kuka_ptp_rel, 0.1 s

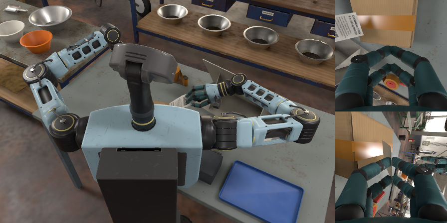R joints 46 80 -60 116 145 -55 -86, 398 -154 991, 0 92 -40, -3 40 92, 0, tips 19 -5 130, 19 6 131, -19 7 130, -19 -5 130. L joints 93 39 -79 96 108 -89 -44, 471 82 1052, -7 -34 -94, 20 92 -34, 0, tips 18 4 130, 19 -5 131, -19 -5 130, -19 4 131. Torso joints 682. Base. Camera -463 -81 1839, 68 2 -73, 1 -100 -1

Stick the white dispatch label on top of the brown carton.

R: PTP_REL {A1 -0.95, A2 -0.36, A3 -0.17, A4 0.96, A5 0.25, A6 4.62, A7 0.70}
L: PTP_REL {A1 -0.01, A2 0.19, A3 -0.05, A4 0.57, A5 -0.10, A6 0.21, A7 0.85}
